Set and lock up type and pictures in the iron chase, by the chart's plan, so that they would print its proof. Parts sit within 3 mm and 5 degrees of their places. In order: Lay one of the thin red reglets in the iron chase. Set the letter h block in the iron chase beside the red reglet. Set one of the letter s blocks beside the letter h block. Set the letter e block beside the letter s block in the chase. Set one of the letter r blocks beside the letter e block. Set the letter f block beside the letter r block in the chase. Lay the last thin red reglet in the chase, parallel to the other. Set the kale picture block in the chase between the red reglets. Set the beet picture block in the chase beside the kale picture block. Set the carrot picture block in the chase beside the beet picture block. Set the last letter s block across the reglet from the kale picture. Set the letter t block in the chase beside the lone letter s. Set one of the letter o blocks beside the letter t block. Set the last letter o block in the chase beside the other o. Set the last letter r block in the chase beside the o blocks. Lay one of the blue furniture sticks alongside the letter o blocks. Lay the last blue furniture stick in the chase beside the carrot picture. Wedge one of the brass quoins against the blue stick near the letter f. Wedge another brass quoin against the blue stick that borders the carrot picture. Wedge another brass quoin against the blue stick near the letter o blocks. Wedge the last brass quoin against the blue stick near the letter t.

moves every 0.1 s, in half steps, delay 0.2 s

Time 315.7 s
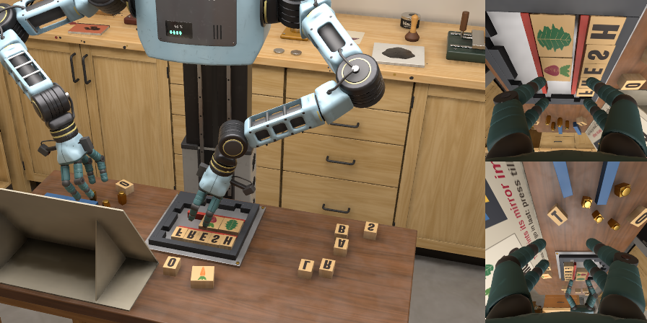C531 R409715579532594490527501596057t519463631i519537631m481536631r481464631e351640645 L476728568467594508478500402057t519536631i519463631m481464631r481536631e562642572

L491498367499478501500e464494482
L490506372499478501500
L493512384499480501500
L495512406499482501500
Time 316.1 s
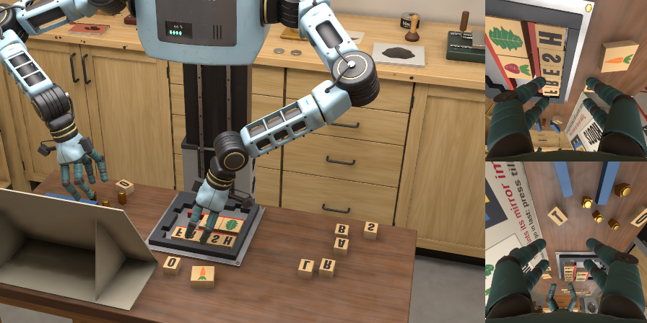C531 R409715578532594490527501596057t519463631i519537631m481536631r481464631e351640645 L474727549466594504489501401057t519536631i519463631m481464631r481536631e557641569

L498512431497486500500
L500508456
L501504477497496500500
hold
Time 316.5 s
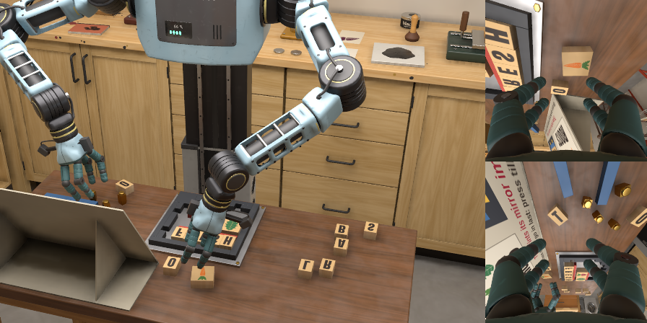C531 R409715578532594490527501596057t519463631i519537631m481536631r481464631e351640645 L473730533466594501498501400057t519536631i519463631m481464631r481536631e551643567

hold
hold
hold
L503516503
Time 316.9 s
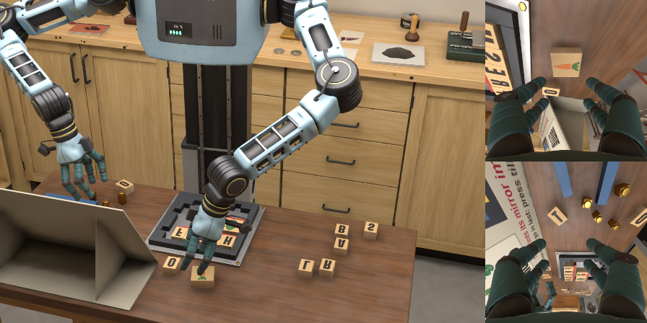C531 R409715578532594490527501596057t519463631i519537631m481536631r481464631e351640645 L473730531466594500499500400057t519536631i519463631m481464631r481536631e550643567

L503534503
L503544503
L500542503
L501534501
L503528503
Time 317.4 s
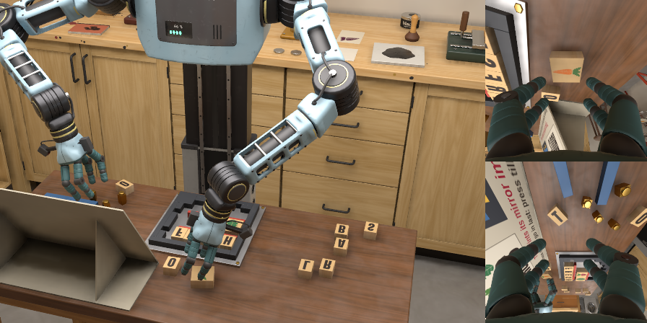C531 R409715578532594490527501596057t519463631i519537631m481536631r481464631e351640645 L473736531466594500499500400057t519536631i519463631m481464631r481536631e548647568

hold
L503508503
hold
L501500501
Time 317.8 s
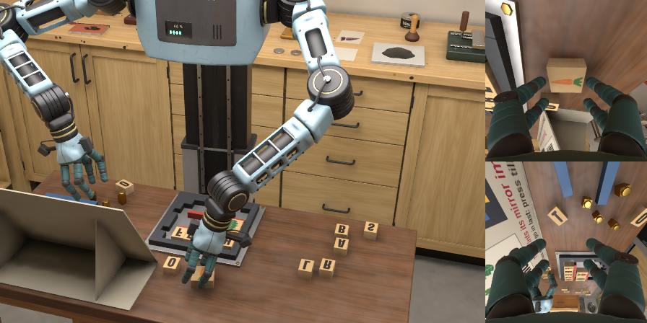C531 R409715578532594490527501596057t519463631i519537631m481536631r481464631e351640645 L473740531466594500499500400057t519536631i519463631m481464631r481536631e547649569

hold
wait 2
Lt500495500i500505500m500505500r500495500
hold
L501496501t500495500i500505500r500495500
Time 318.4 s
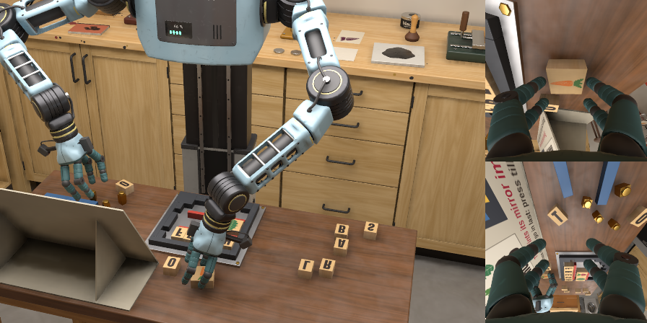C531 R409715578532594490527501596057t519463631i519537631m481536631r481464631e351640645 L473740531466594500499500400053t519534631i519465631m481466631r481534631e546649569

Lt500495500i500505500m500504500r500495500
Lt500497500i500505499m500505500r500495500
Lt500494499i500511498m500510499r500490499
Lt500491498i500517496m500514497r500486497
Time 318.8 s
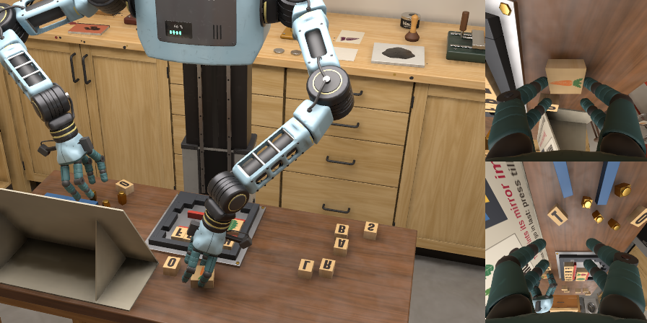C531 R409715578532594490527501596057t519463631i519537631m481536631r481464631e351640645 L473740531466594500499500400047t519531631i519468631m481471631r481529631e547649569

Lt500490498r500489497
Lt500489498i500516497m500508498r500492498
Lt500491499i500512498m500501500r500499500
Lt500493499i500510498m500496501r500504501
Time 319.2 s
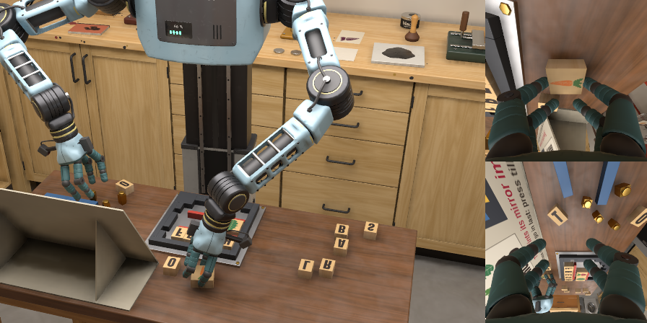C531 R409715578532594490527501596057t519463631i519537631m481536631r481464631e351640645 L473740531466594500499500400045t519530631i519469631m481483628r481517628e547649569

Lt500495499i500508499m500493502r500507502
L503494503t500496500i500507500m500493502r500507502
L503472503i500506499m500494501r500506501
L501446504t500497500m500496501
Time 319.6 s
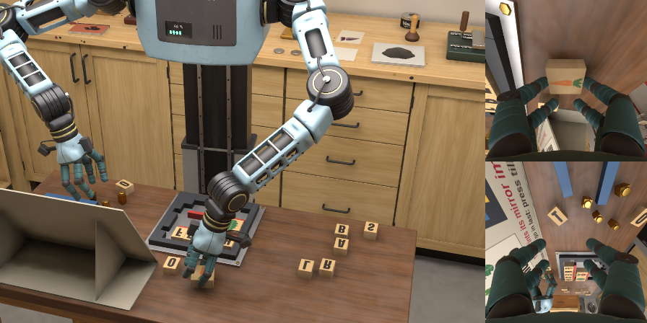C531 R409715578532594490527501596057t519463631i519537631m481536631r481464631e351640645 L473740531466594500499500400046t519530631i519468631m481478630r481522630e547648569

L498428515500502500500i500505499r500503500
L494424535500506500500m500498500
L489442562500510500500m500499500
L487462589500514500500t500496499i500507499m500501500r500499500
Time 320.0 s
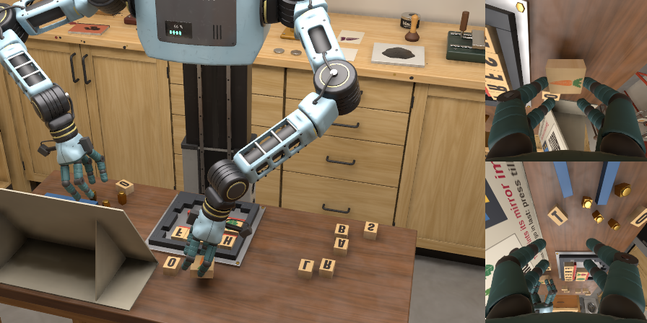C531 R409715578532594490527501596057t519463631i519537631m481536631r481464631e351640645 L473730533466594500498499400047t519530632i519468631m481475631r481526630e551643567

L482480615501518501500t500495499i500509499m500503500r500497500e517486501
L477490636503520500500t500494499i500510499m500504500r500496500
L475500646503522500500i500509499
L473510650501522499500t500495499i500508499m500500499r500499500
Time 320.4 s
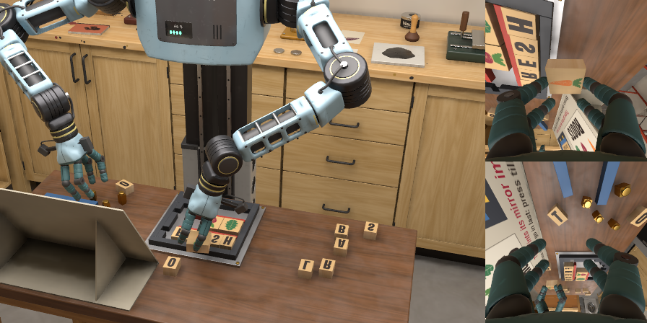C531 R409715578532594490527501596057t519463631i519537631m481536631r481464631e351640645 L470725550466594503489499401046t519530631i519468631m481476631r481524630e555640568

L477518639501522501500t500496499i500507499m500498500r500502500
L480520622501518501500t500497499i500506499m500497500r500503500
L487520594501514501500i500505499r500503500
L490514569500510500500m500498500
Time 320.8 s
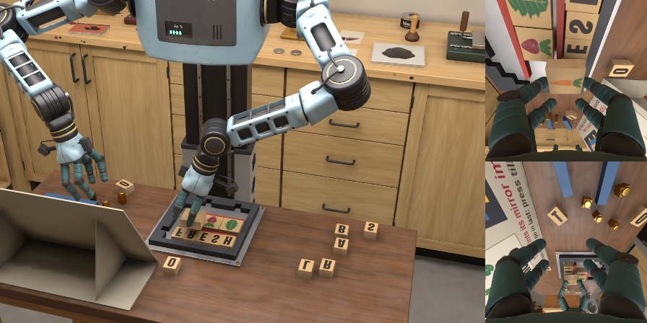C531 R409715579532594490527501596057t519463631i519537631m481536631r481464631e351640645 L465728575467594507476499403046t519530631i519468631m481476630r481525630e554644569

L496508539500506500500t500494500i500509499m500502500r500498500
Lt500493499i500512498m500505499r500494499
L501500507503502500500t500492499i500514498m500507499r500493499
Lt500493498i500511498m500503499r500497499e496494496
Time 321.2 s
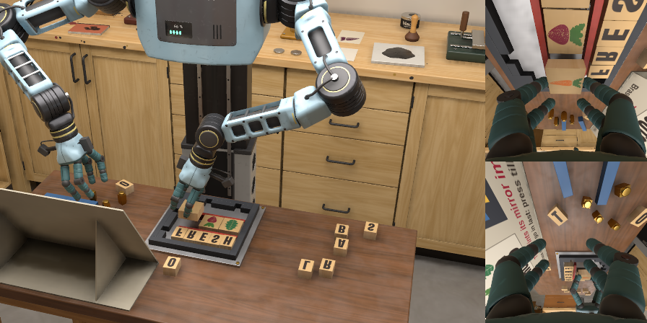C531 R409715578532594490527501596057t519463631i519537631m481536631r481464631e351640645 L464729582467594508473499404046t519530631i519468631m481478630r481522630e552647569

Lt500495499i500509498m500499500r500501500
Lt500496499i500507499m500496501r500504501
Li500506499m500495501r500505501
L500504500497500497500t500497500i500505499m500495501r500505501
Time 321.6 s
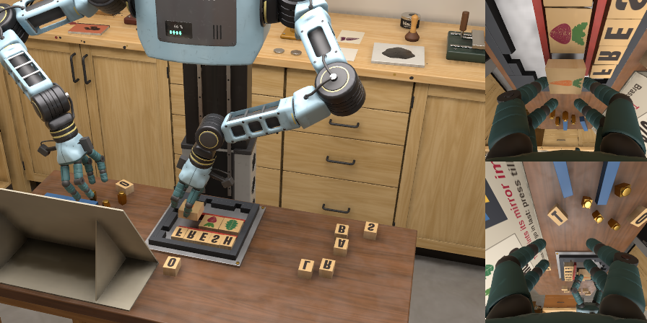C531 R409715578532594490527501596057t519463631i519537631m481536631r481464631e351640645 L464729582467594510473500404046t519530631i519468631m481479630r481522630e552646569

L497514500496500493500
L497524500496500493500t500496500i500507499m500499500r500501500
L497528500t500494499i500510498m500503499r500497499
L503526500t500493499i500511498m500505499r500495499
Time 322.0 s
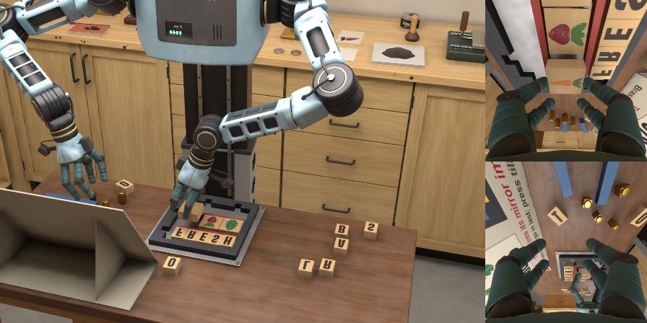C531 R409715578532594490527501596057t519463631i519537631m481536631r481464631e351640645 L463731582470595508473500404046t519530631i519468631m481474631r481526631e549647569

L506518500t500494499i500510499
L507512502i500509499m500501500r500499500
L508506500t500495499i500507499m500498500r500502500
Lt500496499i500506499m500497501r500503501
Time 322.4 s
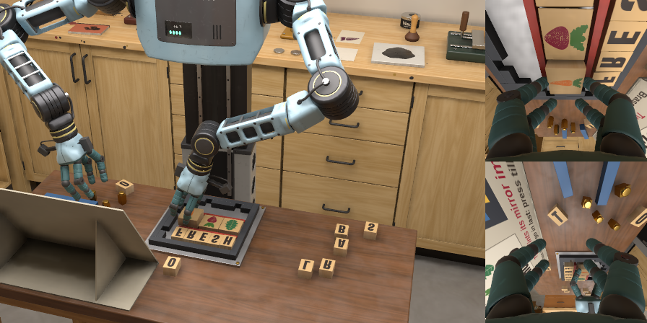C531 R409715578532594490527501596057t519463631i519537631m481536631r481464631e351640645 L464735581470595508473500404046t519530631i519468631m481478630r481522630e548649569

L506500500m500496501r500504501
Lt500497500i500505500
Li500506499
Lt500496500i500508499m500501500r500499500
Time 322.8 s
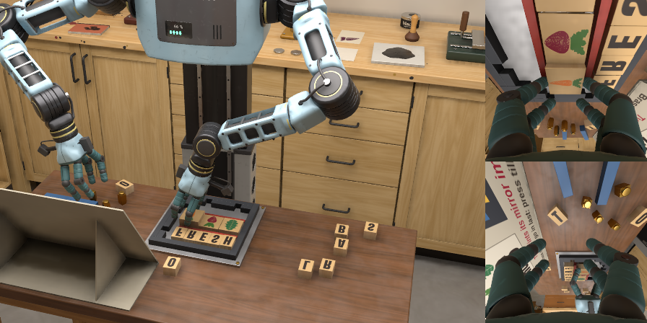C531 R409715578532594490527501596057t519463631i519537631m481536631r481464631e351640645 L464735581470595508473499404047t519530631i519468631m481475631r481525631e549649570

Lt500495499
Lt500496499i500506499
Lt500499500i500502500m500499500r500501500
Lt500501500i500499500m500498500r500502500
